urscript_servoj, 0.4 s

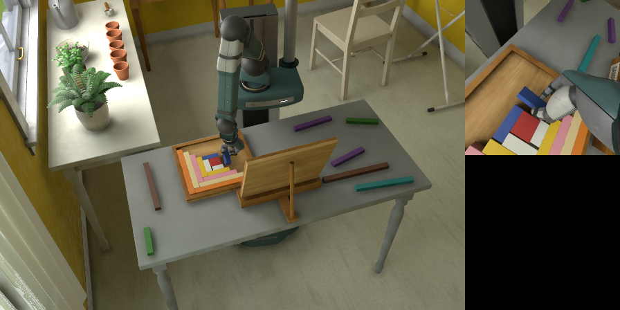R joints 28 30 134 31 -120, 291 -163 819, -17 -50 -85, -16 87 -48, 9, tips 16 30 124, 16 65 125, 7 45 63. Torso joints 620. Base. Camera 1650 -230 2216, -69 5 -72, 12 99 -5
servoj([0.4860, 0.5283, 2.3312, 0.5479, -2.0949])
rq_move(230)
set_thumb([0.016, 0.030, 0.124])
set_index([0.016, 0.065, 0.125])
set_middle([0.007, 0.045, 0.063])
set_torso([0.620])
set_base([0.000, 0.000, 0.0000])

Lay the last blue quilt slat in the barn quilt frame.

servoj([0.4864, 0.5985, 2.3153, 0.4853, -2.0918])
rq_move(255)
set_thumb([0.016, 0.036, 0.123])
set_index([0.016, 0.058, 0.123])
set_base([0.000, 0.000, -0.0002])
